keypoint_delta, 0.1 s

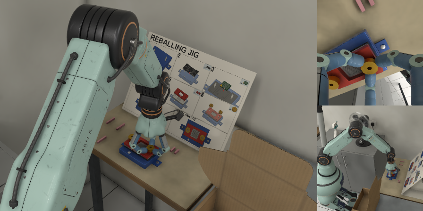R 4 769 806, 1 100 0, -15 1 -99, 21, tips 0 -19 132, 15 9 132, -16 10 133. Camera 1608, 2 59 80, 100 -4 0

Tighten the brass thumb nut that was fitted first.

R500499501499500507500500493t500495500i504502499m497502500
